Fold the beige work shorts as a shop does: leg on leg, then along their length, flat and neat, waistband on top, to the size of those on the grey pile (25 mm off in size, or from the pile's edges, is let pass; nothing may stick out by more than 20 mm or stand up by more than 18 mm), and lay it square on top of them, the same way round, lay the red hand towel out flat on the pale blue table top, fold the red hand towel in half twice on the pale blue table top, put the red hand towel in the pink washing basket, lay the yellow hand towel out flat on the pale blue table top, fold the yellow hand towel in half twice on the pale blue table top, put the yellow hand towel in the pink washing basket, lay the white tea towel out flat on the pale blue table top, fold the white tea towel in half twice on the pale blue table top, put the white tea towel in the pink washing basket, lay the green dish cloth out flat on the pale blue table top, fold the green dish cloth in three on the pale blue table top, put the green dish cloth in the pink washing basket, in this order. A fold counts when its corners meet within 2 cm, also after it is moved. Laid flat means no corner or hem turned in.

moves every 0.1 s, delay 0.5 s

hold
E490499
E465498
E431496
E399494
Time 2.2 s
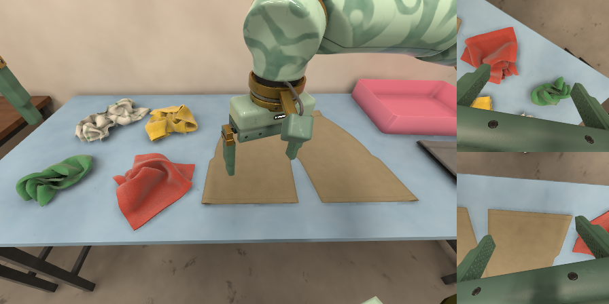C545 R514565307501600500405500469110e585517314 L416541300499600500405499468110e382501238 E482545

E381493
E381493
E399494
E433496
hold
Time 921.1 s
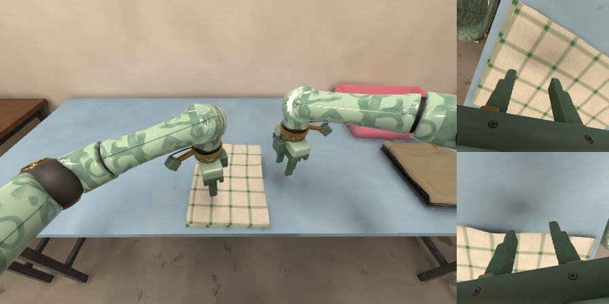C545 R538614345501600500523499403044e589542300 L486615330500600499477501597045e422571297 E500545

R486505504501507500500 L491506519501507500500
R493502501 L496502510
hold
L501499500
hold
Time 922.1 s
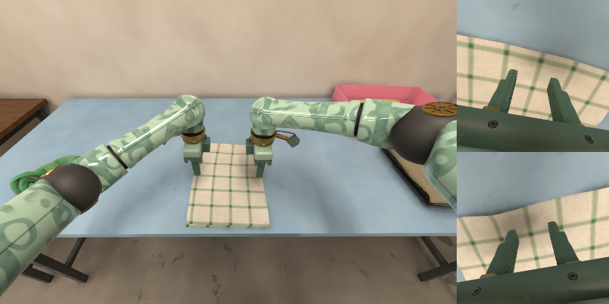C545 R522621350500600500498500400041e574546304 L475622351500600500502500600042e427573297 E500545

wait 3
R499512502 L499512501500501500500
R498525503500501501500 L499525503
R497532504 L499532503500501500500
R497529504 L499528503
R498517502 L499517501
hold
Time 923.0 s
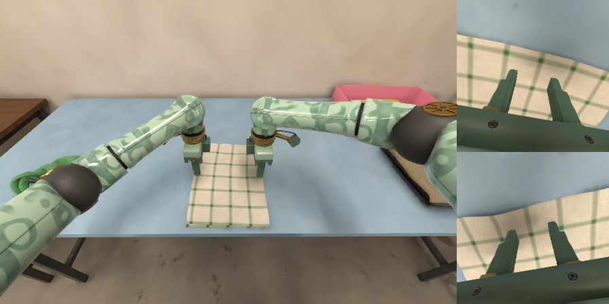C545 R522621350500600500498500400041e574547304 L475623352500600500502500600042e428574297 E500545

L500500500
hold
hold
R500500499
R500501499 L500500499
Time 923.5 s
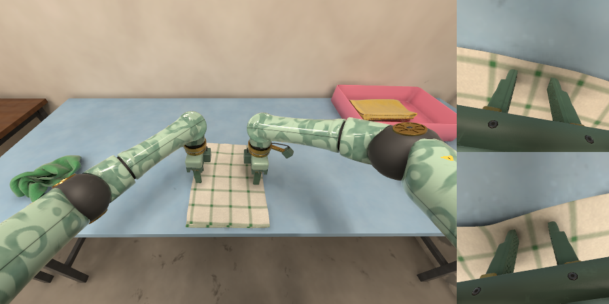C545 R521634352500600499497499400041e570555303 L475635353500600500503500600042e431578295 E500545

R500503499 L500502499
R500503500 L500503500
R500503500 L500503499
R500504500
R500504499
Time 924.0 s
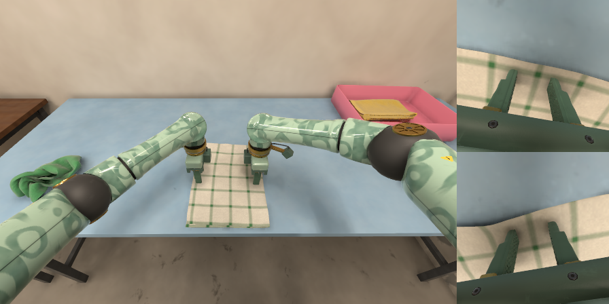C545 R521634352499600500497500400041e570555303 L475636353500600500503500600042e431578295 E500545

R500504499
L500504500
hold
R500503500 L500503499
hold
hold
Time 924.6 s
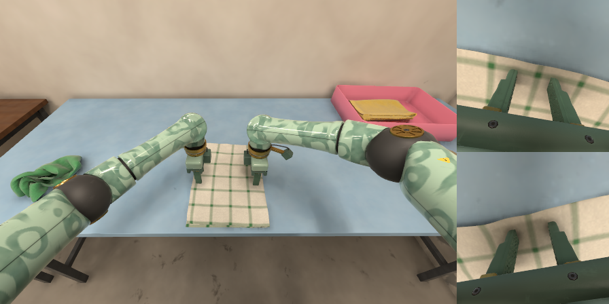C545 R521635352499600500497500400041e569556304 L475636353500600501503499600042e431578296 E500545

hold
hold
L500503500500500500500
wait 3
R500504499
hold
hold
R500504500500500500495 L500503500500500500494
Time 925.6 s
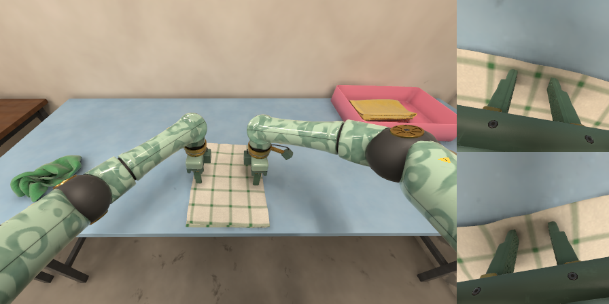C545 R521635352499600500497500400041e569556304 L475636354500600501504499600042e431578296 E500545

hold
R500503499
hold
R500504500500500499494 L499503499500500500494
hold
R501503500500500500494 L500503500500500500495
L500504500
R501503500500500500495 L500503500500500500494
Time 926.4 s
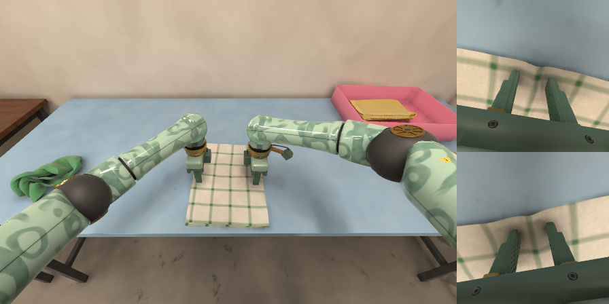C545 R521635352499600501497501400036e569556304 L475636354500600501504499600037e431578295 E500545

hold
R500504500499500500493 L499503500500500500494
hold
R500503499500500499492 L500504499499500500492
R501504499500500499492 L500504500499500500492
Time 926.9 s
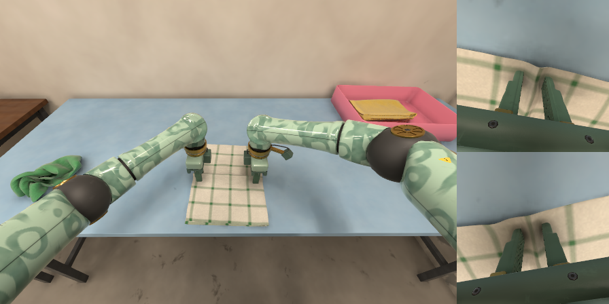C545 R521635352499600501497501400021e569556304 L475636354500600501504499600021e431578295 E500545

L500503500500500500495
hold
hold
R500503499
hold
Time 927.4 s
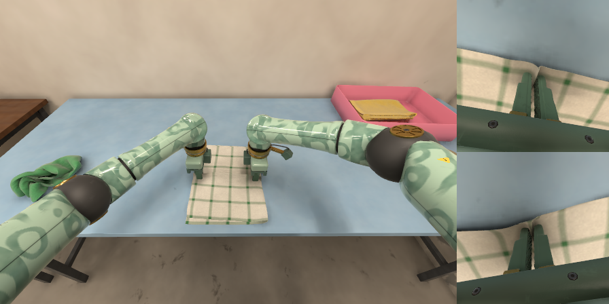C545 R521635352500600500497500400005e569556304 L475636354499600501504499600006e431578296 E500545

hold
R500504499
hold
hold
L500504499
hold
hold
R501503499 L500503499
hold
R500504500
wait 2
R501503499
L500504500
hold
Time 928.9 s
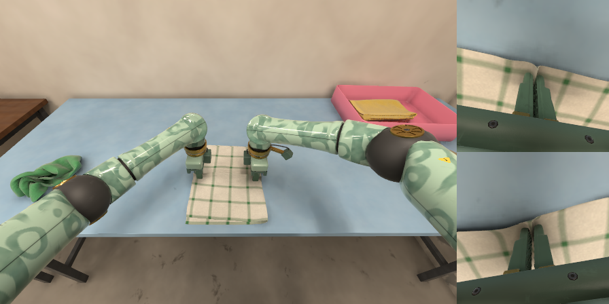C545 R521635352500600500497500400005e569556304 L475636353499600501504499600003e431578295 E500545

R500504500 L500503499
hold
hold
hold
hold
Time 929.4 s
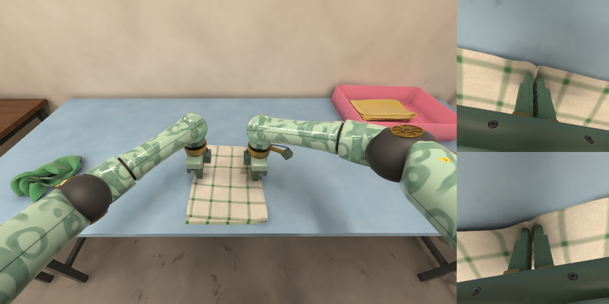C545 R521635352500600500497500400005e569556304 L475636354499600501504499600003e431578295 E500545

hold
L500504500
R501503499
hold
R500504500 L500503499
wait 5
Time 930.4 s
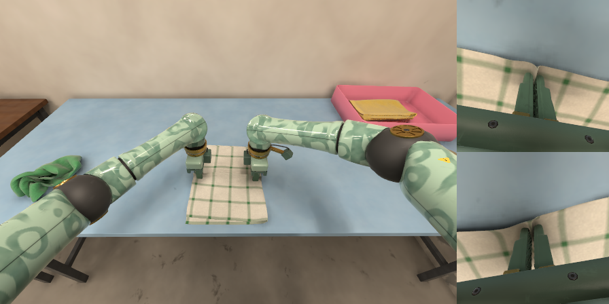C545 R521635352500600500497500400005e569556304 L475636354499600501504499600003e431578295 E500545

hold
R501503499 L500504500
hold
hold
R500504500 L500503499
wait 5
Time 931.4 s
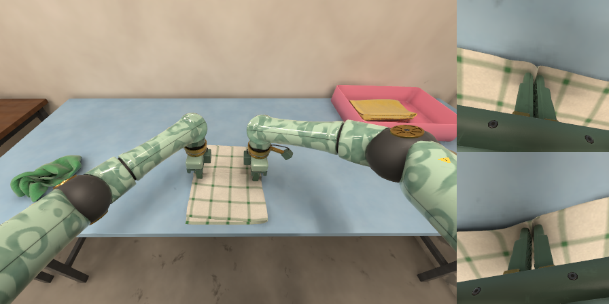C545 R521635352500600500497500400005e569556304 L475636354499600501504499600003e431578295 E500545

R500503500 L500504500
hold
hold
L500503499
R500504500
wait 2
L500504500
R501503499
hold
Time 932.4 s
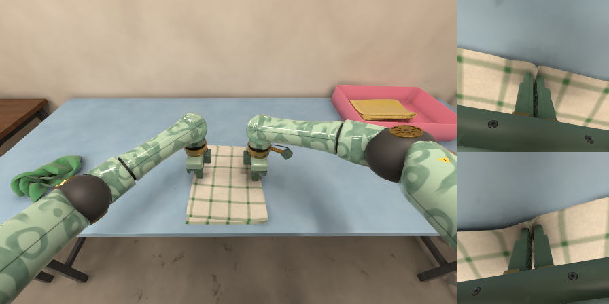C545 R521635352500600500497500400005e569556304 L475636354499600502504498600003e431578295 E500545

R500503500
hold
R500503500500500500510 L500504499500500499513
L500503499
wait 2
R501503500500500500508 L500503500499500500508
hold
R501502499500500500507 L500502499500500500508
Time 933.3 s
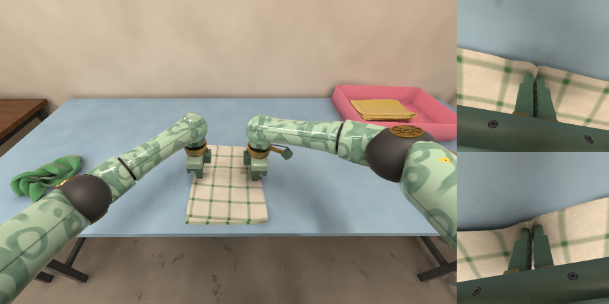C545 R521635352499600500497500400015e569556304 L475636353500600502504498600015e430578295 E500545

hold
R500503500500500499508 L499502499500499500507
hold
R501502499500500500506 L500502500500500500506
L500502500
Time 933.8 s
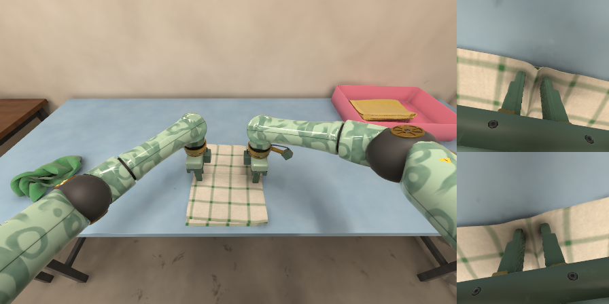C545 R521635352499600501497500400029e570556304 L475636354500600501504499600030e431578295 E500545

hold
hold
hold
hold
R501496500499500499500 L500496499499500500500
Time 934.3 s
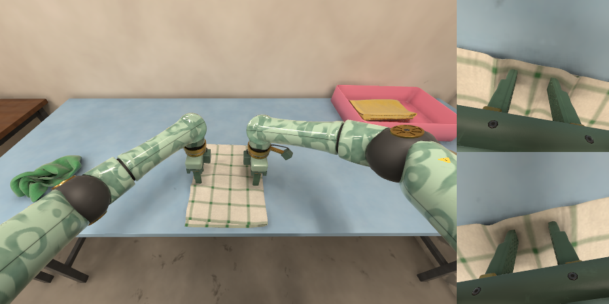C545 R521635352499600501497501400042e570556303 L475636353500600501504499600042e430578295 E500545

R501489499 L500489498
R500482498 L500483497
R500479495 L500480494499499500500
R501480491500499499500 L500481489
R500483485 L500483484500499500500
R500486479500499500500 L500487478500499500500
R500488475 L500489473500498500500
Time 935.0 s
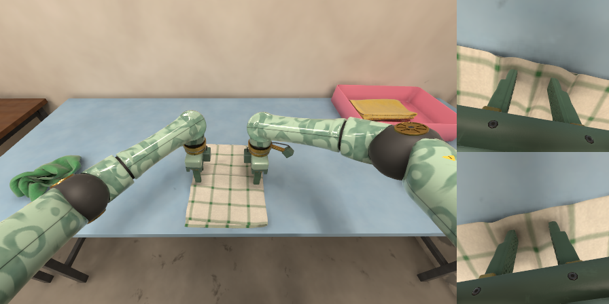C545 R521631351500600500497500400043e571554303 L475632352500600500504500600043e429577295 E500545

R500492476499499500500 L500492474
R500496481499499500500 L500496479
R499499489 L500499488
R500500496
hold
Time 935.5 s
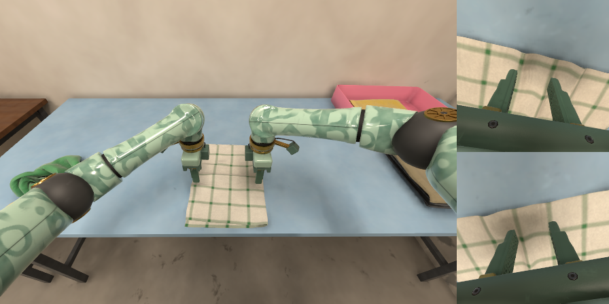C545 R522622343500600500498500400043e578547303 L475624343500600500501500600043e421577294 E500545

hold
hold
hold
L501502493500500500497
L501505486500500500491
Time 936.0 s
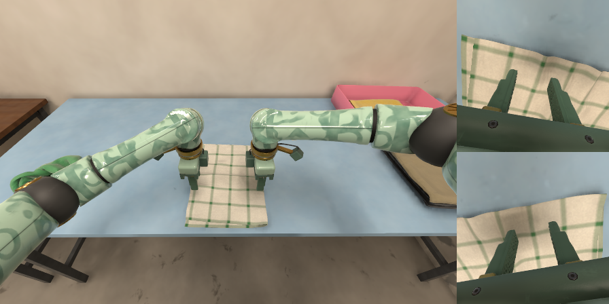C545 R521621338500600499499499400043e581546302 L474623337500600500501500600043e417577293 E500545

L501510479
L501515475500500500496
L501519476
L500520480
L500519485
L500515490
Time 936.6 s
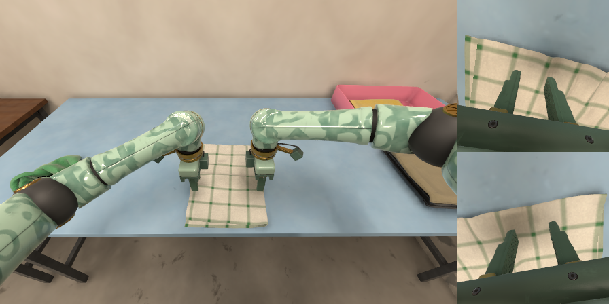C545 R521622338500600499499499400043e580546302 L475624334500600500501500600034e415579291 E500545

L500508495
hold
hold
hold
L500500500
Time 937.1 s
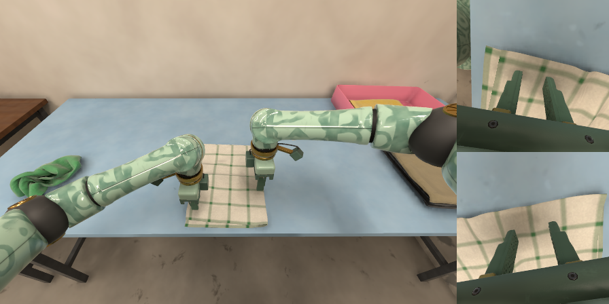C545 R521622338500600499499499400043e580546302 L475634323500600500501500600030e413585286 E500545

hold
L500501500
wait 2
L500501499
L500501498
L500500496
L500501494
L500501494
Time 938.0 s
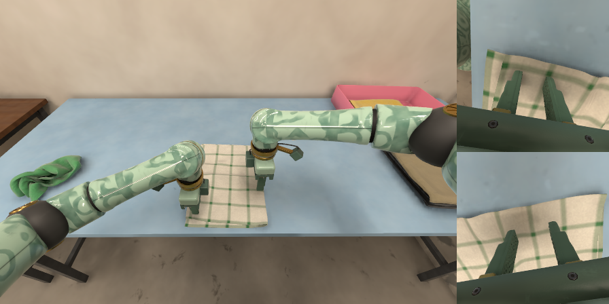C545 R521622338500600499499499400043e580546302 L475636323500600500501500600030e413585286 E500545

L500500494
L499500495
L499501497
L500501498
hold
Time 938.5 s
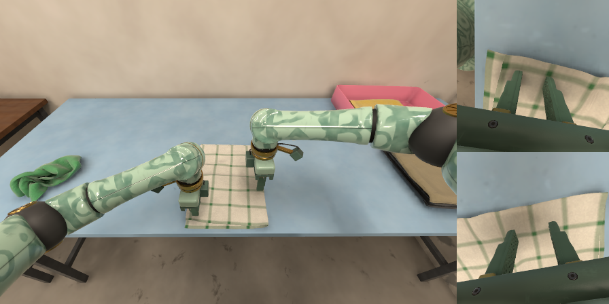C545 R521622338500600499499499400043e580546302 L475636321500600500501500600030e412586285 E500545

hold
R493499505502500501497
R484499511503500503491
R475499517505500505500
R468499522506500506493
R466498525507500506500
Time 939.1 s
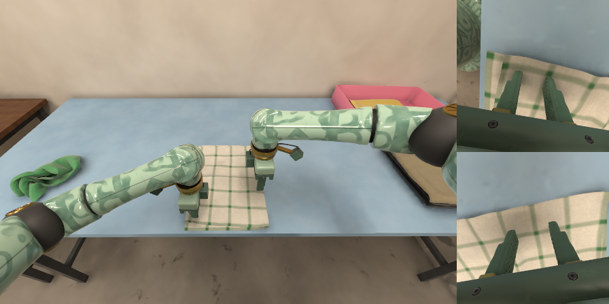C545 R521622338500600499499499400043e580546302 L475636320500600500501500600030e411586285 E500545

R465499525507500506494e473505503
R466499525507501507500e473505502
R466499525508501507493
R466500526508501508500
R465502528509501508494
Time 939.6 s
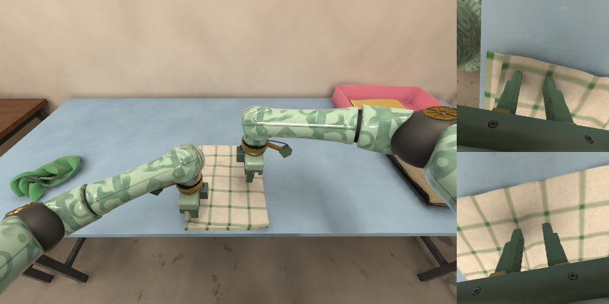C545 R512621345494600505499505400027e574548304 L475636320500600500501500600030e411586285 E500545

R464506529509502509500
R464510528509502509494
R470514525509502509500
R476516521509502508500
R485518514506501505500
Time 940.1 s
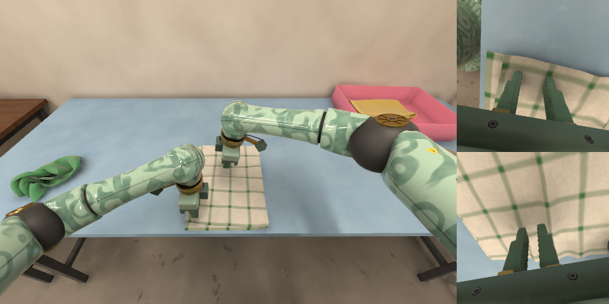C545 R492621360481596519495519402006e555554304 L475636320500600500501500600030e411586285 E500545

R492518507
R497512503
hold
hold
hold
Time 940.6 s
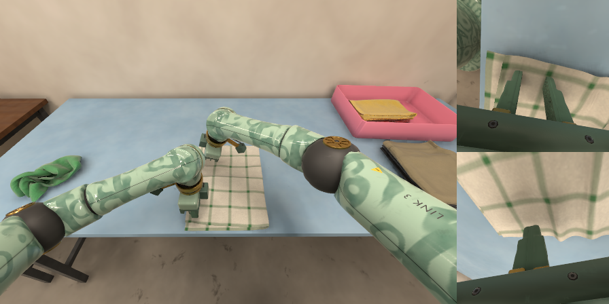C545 R477628373469589533488531406000e536562299 L475636320500600500501500600030e411586285 E500545

R500500500
R500502499
R500503499
R500503499
R500503499
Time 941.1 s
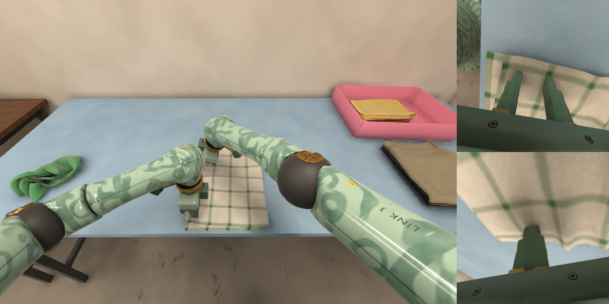C545 R476633374468588534488532406000e530564296 L475636320500600500501500600030e411586285 E500545

R500504500
hold
hold
hold
R501503499
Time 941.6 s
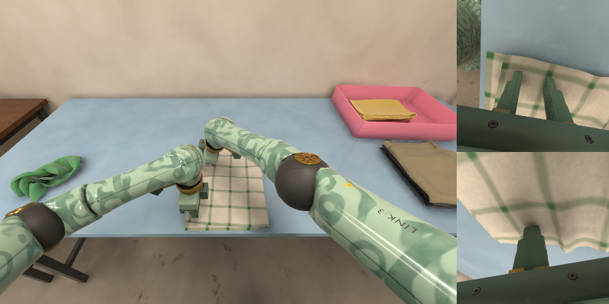C545 R476634374468588535488533406000e529565296 L475636320500600500501500600030e411586285 E500545

hold
hold
hold
hold
L500500500
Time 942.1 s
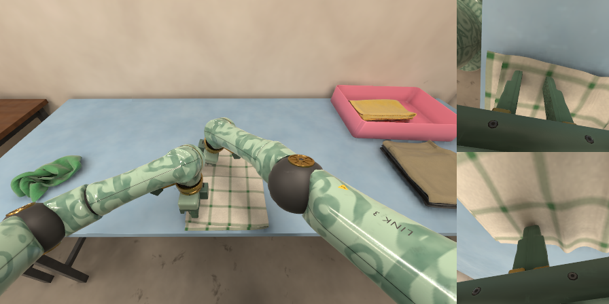C545 R475634374468588535488533406000e526564295 L475636320500600500501500600030e411586285 E500545

L500500498
L500500496
L500501495
L500501495
L500500495
L500500495
